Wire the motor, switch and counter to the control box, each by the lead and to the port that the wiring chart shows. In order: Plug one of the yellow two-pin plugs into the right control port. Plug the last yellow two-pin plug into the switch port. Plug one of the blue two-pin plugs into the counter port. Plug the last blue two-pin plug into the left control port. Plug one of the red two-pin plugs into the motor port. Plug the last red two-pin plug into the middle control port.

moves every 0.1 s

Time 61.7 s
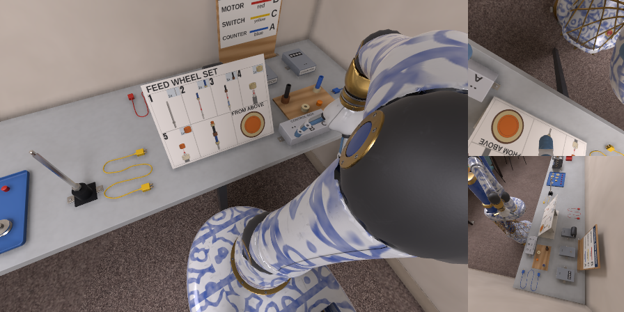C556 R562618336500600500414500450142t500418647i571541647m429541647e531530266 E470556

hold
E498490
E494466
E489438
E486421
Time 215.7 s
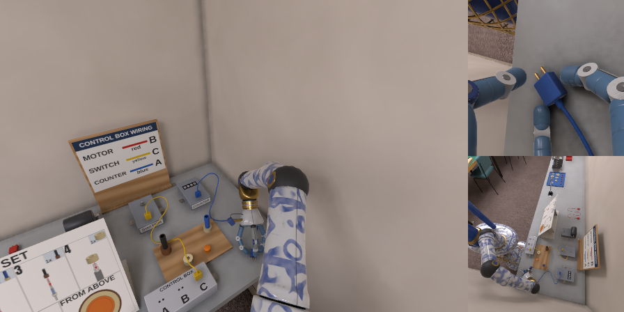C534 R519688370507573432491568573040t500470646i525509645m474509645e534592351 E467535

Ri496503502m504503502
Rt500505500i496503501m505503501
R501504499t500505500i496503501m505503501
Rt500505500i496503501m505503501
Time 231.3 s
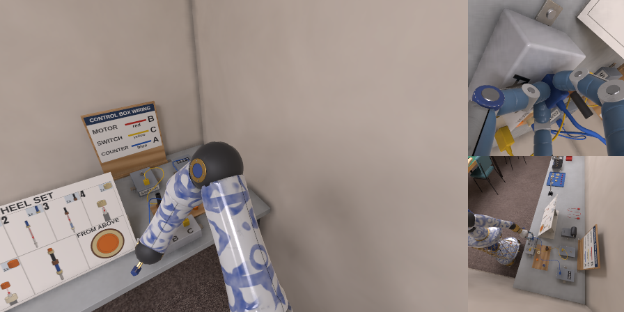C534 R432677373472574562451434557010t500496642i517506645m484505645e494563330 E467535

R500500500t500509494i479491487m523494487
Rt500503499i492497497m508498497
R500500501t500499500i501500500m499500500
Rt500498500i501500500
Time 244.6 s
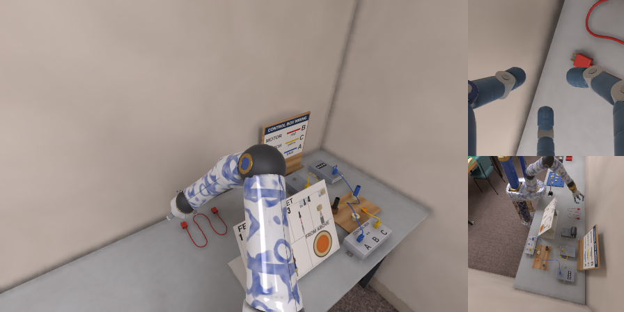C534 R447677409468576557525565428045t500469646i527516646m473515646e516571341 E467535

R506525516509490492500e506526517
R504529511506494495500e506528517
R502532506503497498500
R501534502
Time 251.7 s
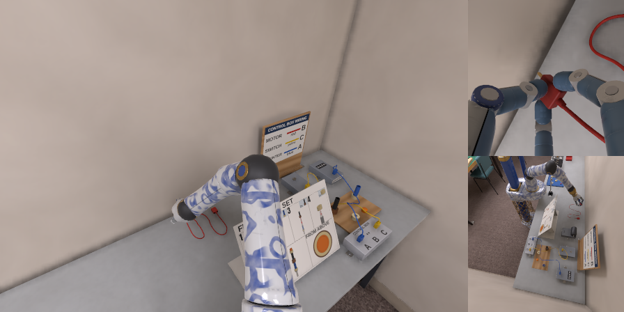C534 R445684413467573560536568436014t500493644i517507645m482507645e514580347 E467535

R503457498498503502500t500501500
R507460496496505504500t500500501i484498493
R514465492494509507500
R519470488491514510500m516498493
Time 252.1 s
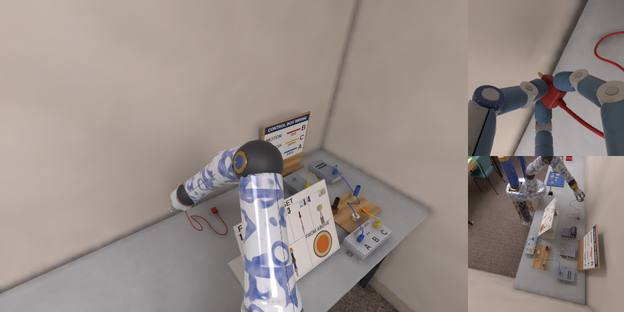C534 R448667411467574559527567431014t500493645i517507645m482507645e514565336 E467535

R524474486489517512500
R526476484488519513500t500500499m516499493e507474471
R527478484487520513500e512477473
R527479485487520513500e522484478
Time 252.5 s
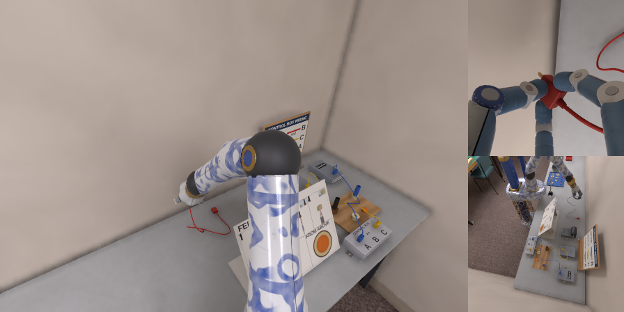C534 R459656405469578555494556417014t500493644i517507645m482508645e518554324 E467535

R528483488487520512500
R531488493487520512500
R533492501487520512500
R535496507487520511500
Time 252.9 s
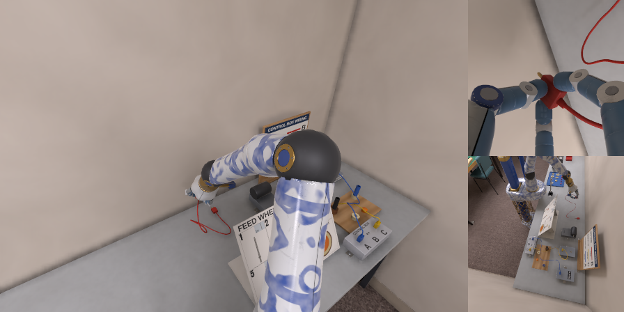C534 R471650402470582550461537416014t500493644i517507645m482508645e531552319 E467535

R537498511488521511500
R537499512488521511500
R536499513488521511500t500500501
R536499514489521510500i483498492m516498492
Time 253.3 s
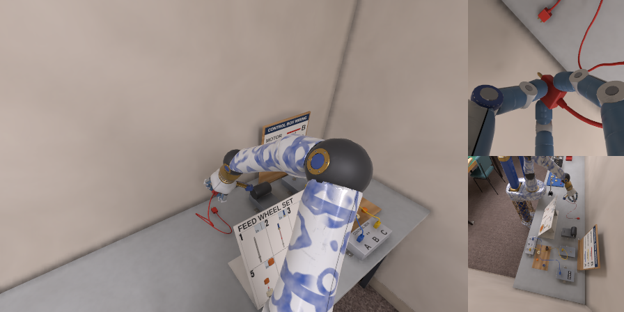C534 R487649407471585544432514428014t500493644i517507645m482508645e543556320 E467535

R537499513489522509500
R536500513489522509500
R535501514489522509500
R533504515489522508500
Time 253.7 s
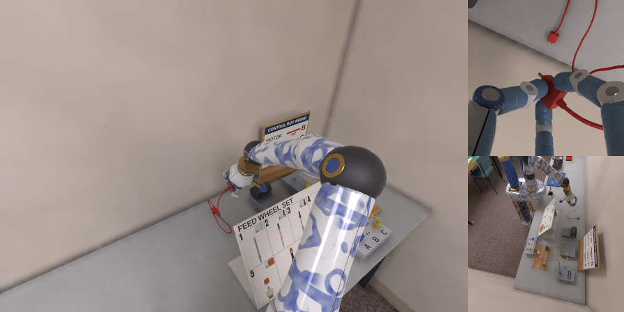C534 R502649413473588538412493453014t500493644i516508645m482508645e550560322 E467535

R530507516490522508500
R528509517490522507500
R527511517490523507500
R526512518490523507500
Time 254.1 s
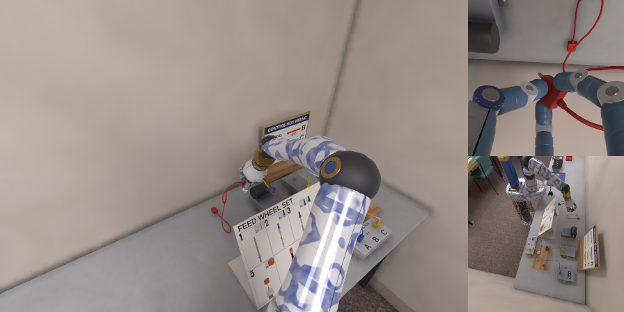C534 R515653420474591533403478487014t500493644i516508645m482508645e552566327 E467535

R526512518490523506500
R526512518490523506500
R525512517491524505500
R525513517491524505500
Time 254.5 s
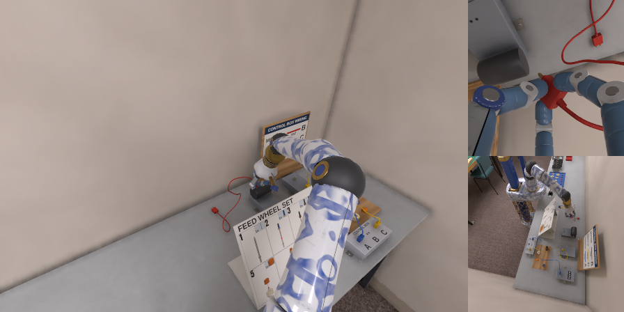C534 R526659428476593527408469525014t500493644i516508645m482508645e551574334 E467535

R525512518491523505500
R526512518491524505500
R526512518491524504500
R524512518491523503500
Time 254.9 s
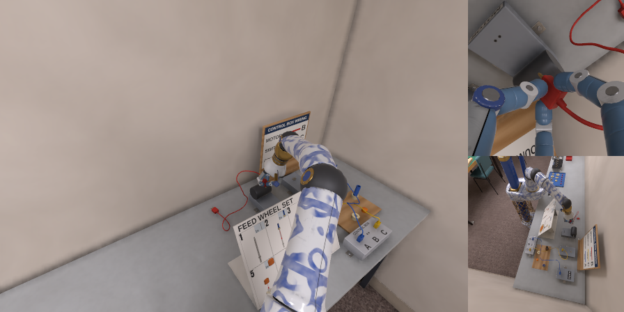C534 R538664435478595521425469559014t500493644i516508645m482508645e549586343 E467535

R522511517492521503500
R518509514494518502500
R513506509496513501500
R508504506498508500500
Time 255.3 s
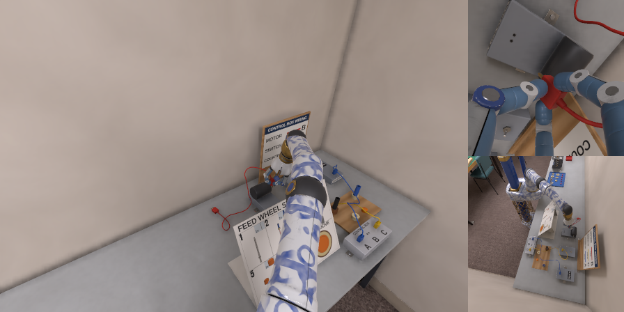C534 R546668441479596517445474579014t500493644i516508645m482508645e545601350 E467535

R504502503499504500500
hold
hold
R501503499
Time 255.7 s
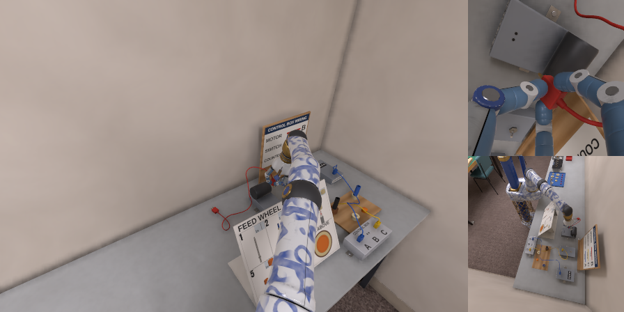C534 R547669441479596517448475582014t500493644i516508645m482508645e544604351 E467535

R503508497
R505515494
R507522492
R509527491500499501500
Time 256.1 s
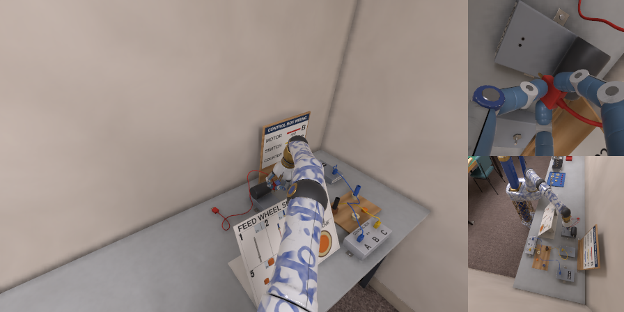C534 R549675439480596517448475581014t500493644i516508645m482508645e547602350 E467535

R509529491
R507526492
R505521493
R503514496m517498493
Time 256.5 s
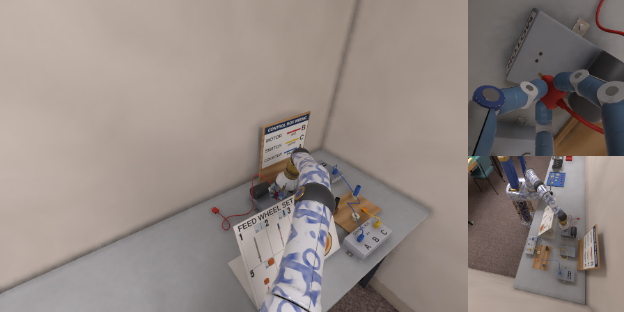C534 R552686436478596517447474581014t500493644i516508645m482508645e551604348 E467535

R502508498
R500504499
hold
hold
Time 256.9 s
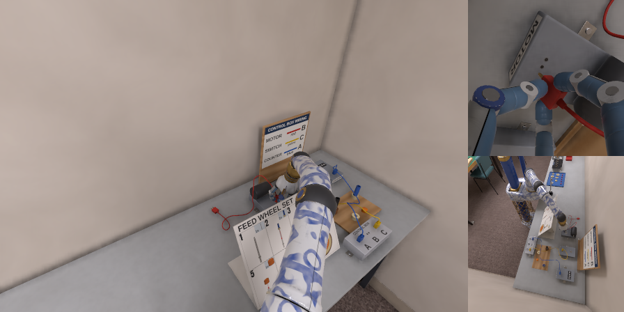C534 R552689435478596517447474581014t500493644i516508645m482508645e552605348 E467535

hold
R499501500e503502499
R496503500
R494506500501500500500
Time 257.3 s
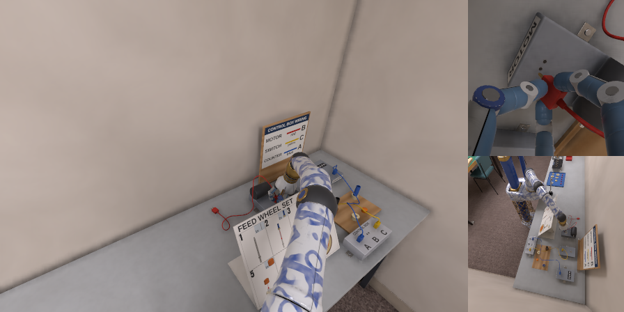C534 R551690435478596517447474581014t500493644i516508645m482508645e552606348 E467535

R492507501
R493506501
R495505501500500499500
R498504500
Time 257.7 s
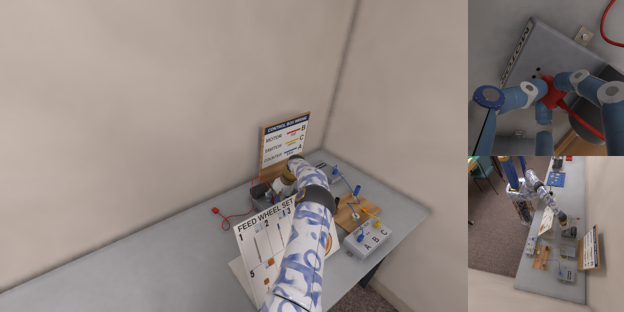C534 R548692436479596517447474581014t500493644i516508645m482508645e552606348 E467535

R499504500
R500504500
R500504500
R500504500
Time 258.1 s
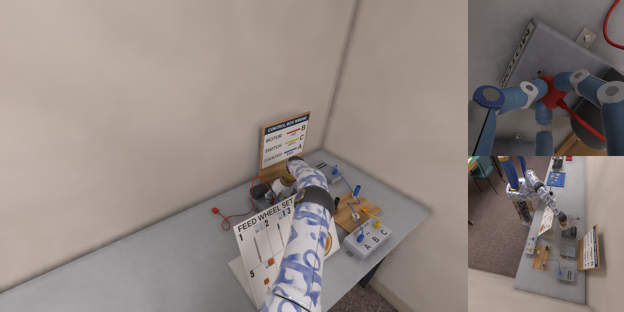C534 R548694436479596517447474581014t500493644i516508645m482508645e551607349 E467535

R500503499
R501501498i484496492
R502501497m517498493
R503501496
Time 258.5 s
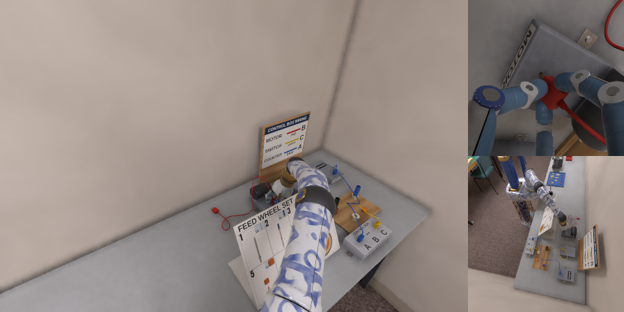C534 R549694435479596518447474581014t500493645i517509645m482508645e552606348 E467535

R503501495
R503501495t500505496i487493494m512495495
R504501495
R503501496t500504497
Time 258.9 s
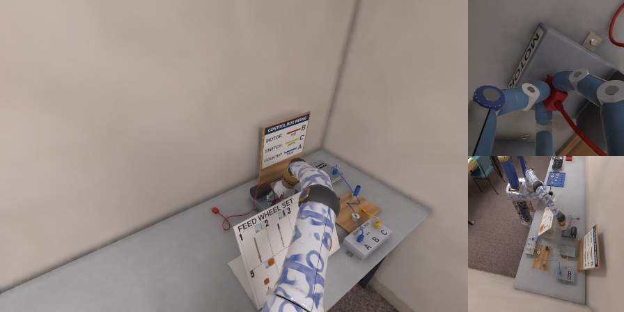C534 R550694433479596518447474581012t500496642i517507645m482507645e554604347 E467535

R502501496t500501499
hold
R501501500
Ri487497495
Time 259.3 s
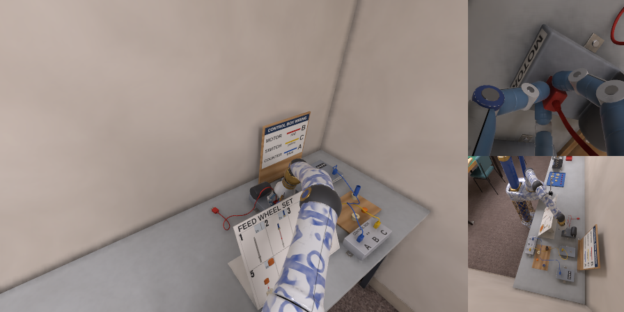C534 R550694433479596518447474581012t500495642i517506645m482507645e554604347 E467535

hold
hold
hold
Ri487497494
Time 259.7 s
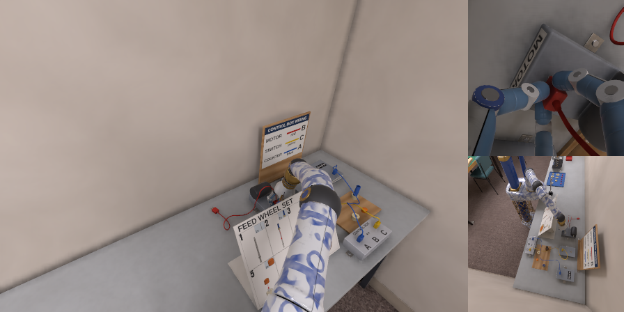C534 R550694433479596517447474581012t500495642i517506645m482507645e554604347 E467535

hold
Rt500505498i482494491m517494492
Rt500512492i473489483m526489484
Rt500513491i472488481m528488482
R500502500t500512492i472488481
R500503500
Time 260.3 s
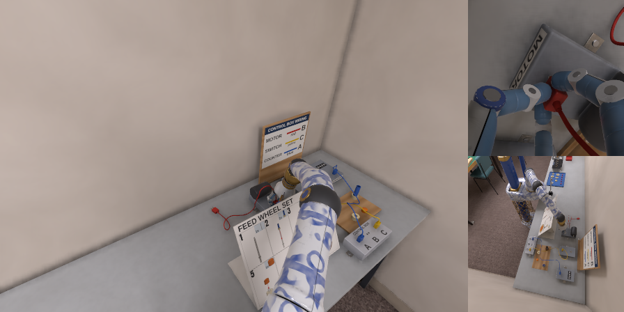C534 R550695433479596518447474581009t500497641i516505644m483506644e554604347 E467535

R500505499i472489482
R500507499m528489482
R500510500
R500512500
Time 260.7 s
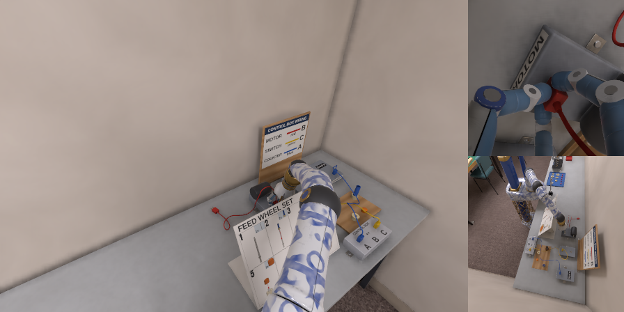C534 R550696433479596518447473581009t500498641i516505644m483506644e554605348 E467535

hold
hold
Rt500510494i471489482
hold
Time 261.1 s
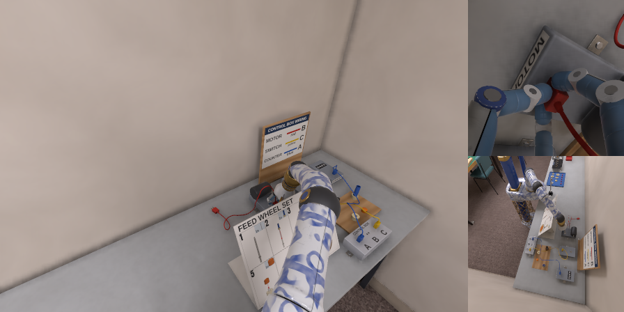C534 R550697433479596518447473581009t500498641i516506644m483506644e554606348 E467535

hold
R500506499499500498500
R500506499499500496500
hold
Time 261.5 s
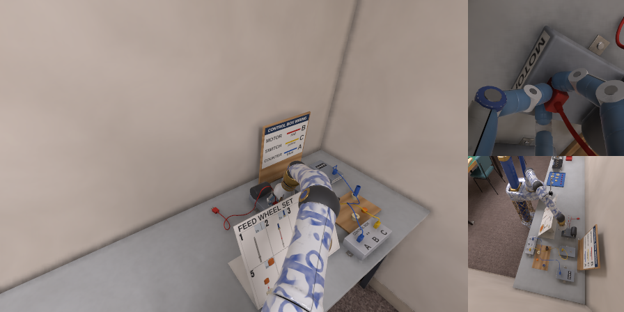C534 R550697433482597518446475581009t500498641i516506644m483507644e554605348 E467535

R500504500
R500501500t500509494i471490481m529490482
R500498501
R501496501
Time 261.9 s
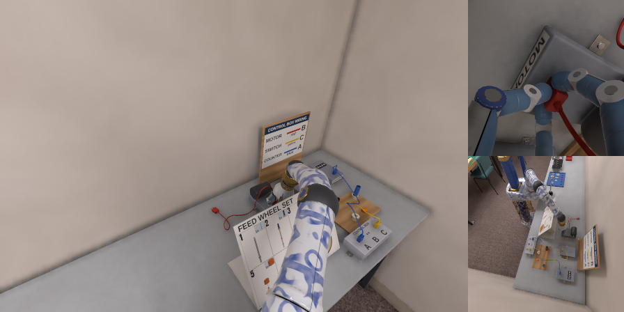C534 R550697433482597517446476581009t500498641i516506645m483507644e553604348 E467535

R501495500
Ri470490481
hold
hold
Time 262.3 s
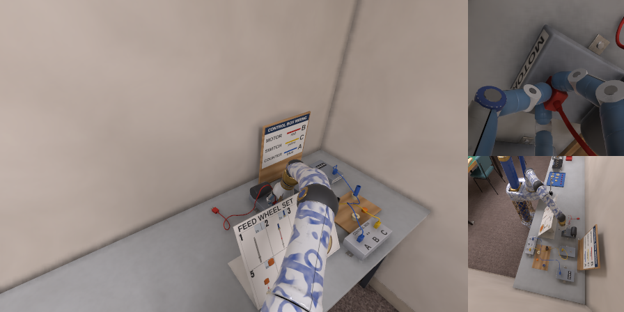C534 R550696433483597517446476581009t500498641i516506645m483507645e553604347 E467535

R501497500
R501499500t500507495i477491486m522491487
Rt500502499i491497497m508497497
Rt500499500i500501500m499500500
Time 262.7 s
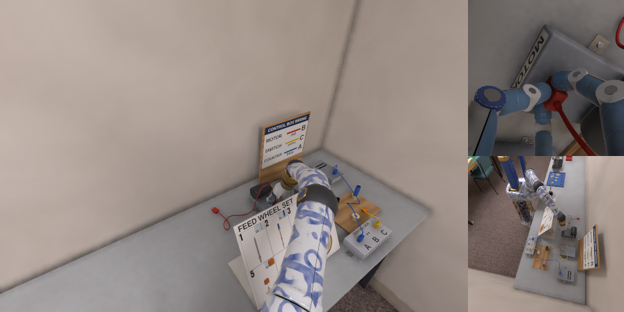C534 R550696433482597517446476581010t500497642i517505645m482506645e553604348 E467535

Rt500499500i501501500m499501500
Rt500499499i501501499m499501499
Rt500498500i501501500m498502500
Rt500492501i503503499m495504500
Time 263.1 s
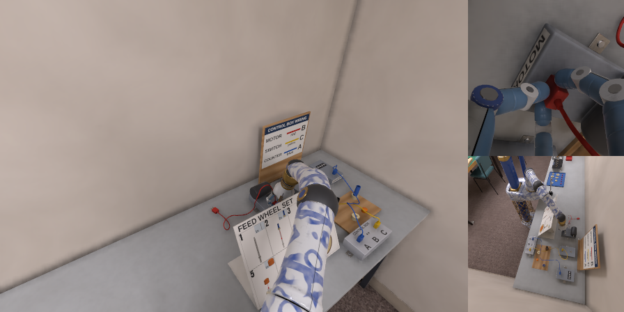C534 R550696433483597517446476581016t500495642i520507646m480508645e553604348 E467535

Rt500484503i505506500m494506501
Rt500484504i505507501m496505502
Rt500488503i502504501m499503501
Rt500494502i499501501m502500501
